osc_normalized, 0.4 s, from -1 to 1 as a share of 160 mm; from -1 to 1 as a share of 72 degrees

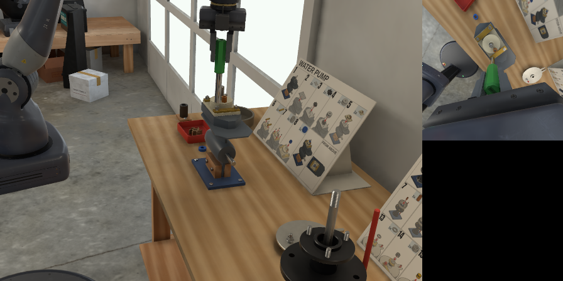R 533 -205 364, -1 1 -100, 84 -55 -1, 26. Base. Camera -101 -1210 700, 47 77 -43, 86 -51 4

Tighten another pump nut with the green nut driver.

[-0.008, 0.000, -0.056, -0.001, 0.002, 0.528, 1.00, 0.000, 0.000, 0.000]
